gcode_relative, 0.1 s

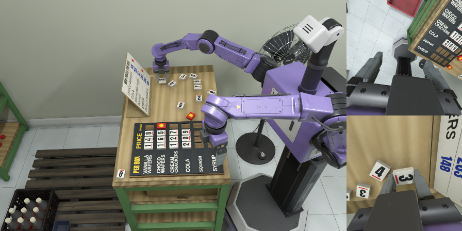R 432 -704 55, 1 0 -100, 96 -29 1, 43. L 500 99 404, 0 0 -100, 0 -100 0, 94. Base. Camera 801 624 1262, -20 -63 -75, -93 35 -5

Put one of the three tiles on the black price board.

T1 G91 G1 X-0.5 Y23.4 Z3.6 A0.2 B0.1 C-0.2 S32.9
